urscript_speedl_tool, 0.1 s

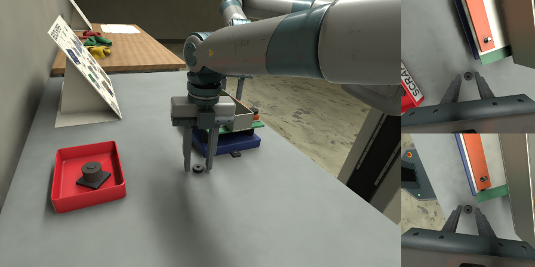R 130 352 796, 0 100 0, -100 0 4, 42. L 19 351 443, 0 100 0, 98 0 20, 42. Base. Camera 1175, 4 51 86, 100 -7 0

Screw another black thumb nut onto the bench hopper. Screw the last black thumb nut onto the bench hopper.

speedl(in_tool([-0.005, 0.000, 0.005, 0.00, 0.00, 0.00]), a=5) # right
rq_move(171) # right
speedl(in_tool([0.000, 0.000, 0.000, 0.00, 0.00, 0.00]), a=5) # left
rq_move(171) # left
set_base([0.000, 0.000, 0.00])
